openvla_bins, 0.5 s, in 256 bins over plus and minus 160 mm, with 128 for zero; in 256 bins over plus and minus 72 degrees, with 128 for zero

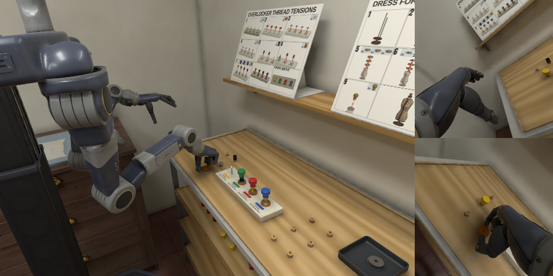R -7 126 1119, 5 88 47, 66 -38 65, 15, tips 17 26 107, 17 66 108, 7 45 63, -10 43 57, -22 42 51. L -198 -115 1250, 52 67 53, -74 67 -11, 96, tips 15 12 123, 21 -106 124, 4 -106 125, -13 -107 122, -28 -104 102. Base. Camera 589, -8 -91 -41

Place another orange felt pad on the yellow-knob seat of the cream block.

153 105 94 128 125 127 0 128 128 128 128 128 128 128 128 128 128 128 128 128 128 128 128 128 128 128 128 128 255 128 128 128 128 128 128 128 128 128 128 128 128 128 128 128 128 128 128
